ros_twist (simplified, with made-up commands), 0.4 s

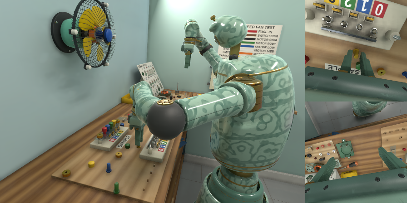R 333 -250 322, 0 0 -100, 0 100 0, 110. L 461 223 40, 1 0 -100, 0 100 0, 20. Base. Camera 250 873 426, 23 -93 -30, -96 -26 6

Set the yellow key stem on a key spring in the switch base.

right_twist: {linear: {x: 0.000, y: 0.000, z: 0.000}, angular: {x: 0.00, y: 0.00, z: 0.00}}
right_gripper: {position: 0.110}
left_twist: {linear: {x: 0.000, y: 0.002, z: -0.002}, angular: {x: 0.00, y: 0.00, z: 0.00}}
left_gripper: {position: 0.000}
cmd_vel: {linear: {x: 0.000, y: 0.000}, angular: {z: 0.000}}
